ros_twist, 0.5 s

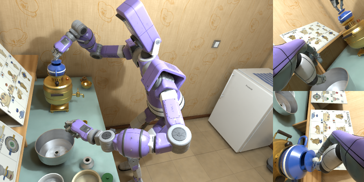R 567 -198 379, 47 -29 -84, 53 85 1, 3, tips 15 33 124, 16 59 125, 7 44 63, -10 42 56. L 509 233 202, 46 -45 -77, -54 54 -64, 34, tips 15 -23 124, 24 -71 125, 6 -71 125, -10 -40 66. Base. Camera 527 893 909, -35 -75 -56, -93 32 16

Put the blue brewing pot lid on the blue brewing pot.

right_twist: {linear: {x: 0.001, y: -0.001, z: -0.021}, angular: {x: 0.01, y: -0.02, z: 0.00}}
right_gripper: {position: 0.000}
right_thumb: {thumb_x: 0.000, thumb_y: 0.000, thumb_z: 0.000}
right_index: {index_x: 0.000, index_y: 0.000, index_z: 0.000}
right_middle: {middle_x: 0.000, middle_y: 0.000, middle_z: 0.000}
right_ring: {ring_x: 0.000, ring_y: 0.000, ring_z: 0.000}
left_twist: {linear: {x: 0.000, y: 0.000, z: 0.000}, angular: {x: 0.00, y: 0.00, z: 0.00}}
left_gripper: {position: 0.034}
left_thumb: {thumb_x: 0.000, thumb_y: 0.000, thumb_z: 0.000}
left_index: {index_x: 0.000, index_y: 0.000, index_z: 0.000}
left_middle: {middle_x: 0.000, middle_y: 0.000, middle_z: 0.000}
left_ring: {ring_x: 0.000, ring_y: 0.000, ring_z: 0.000}
cmd_vel: {linear: {x: 0.000, y: 0.000}, angular: {z: 0.000}}
